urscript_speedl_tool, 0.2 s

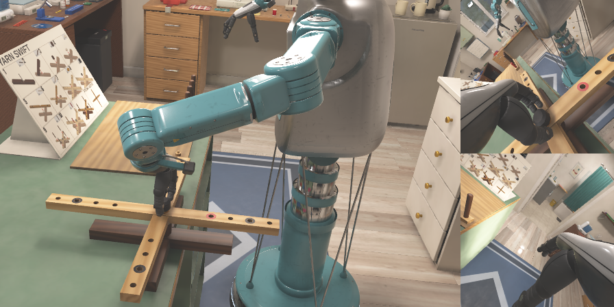R 75 420 1786, 0 100 0, -98 0 19, 96, tips 15 -12 123, 21 106 124, 4 106 125. L -95 537 812, 0 100 -1, -12 -1 -99, 40, tips 16 -19 124, 24 -75 125, 6 -74 125. Base. Camera 1436, 4 46 89, 100 -8 0

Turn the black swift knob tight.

speedl(in_tool([0.000, 0.000, 0.000, 0.00, 0.00, 0.00]), a=5) # right
rq_move(0) # right
set_thumb([0.000, 0.000, 0.000]) # right
set_index([0.000, 0.000, 0.000]) # right
set_middle([0.000, 0.000, 0.000]) # right
speedl(in_tool([0.001, 0.001, 0.002, -0.02, 0.03, -2.14]), a=5) # left
rq_move(150) # left
set_thumb([0.000, 0.000, 0.000]) # left
set_index([0.000, 0.000, 0.000]) # left
set_middle([0.000, 0.000, 0.000]) # left
set_base([0.000, 0.000, 0.00])
